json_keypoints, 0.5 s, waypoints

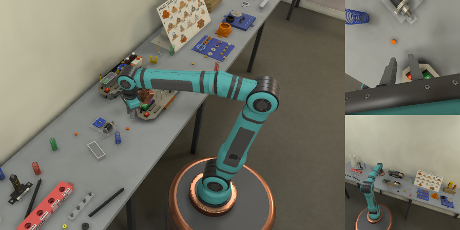R 517 -43 939, 0 -1 -100, 63 -77 1, 26. Camera 201 1031 2125, 8 -68 -73, -98 -17 6
{"arm": {"points": [516.9, -41.7, 1058.7, 502.2, -25.4, 938.5, 531.1, -60.7, 938.8]}}

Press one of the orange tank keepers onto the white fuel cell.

{"arm": {"points": [529.4, -10.4, 1012.7, 514.5, 7.2, 892.7, 543.7, -27.8, 892.6]}}
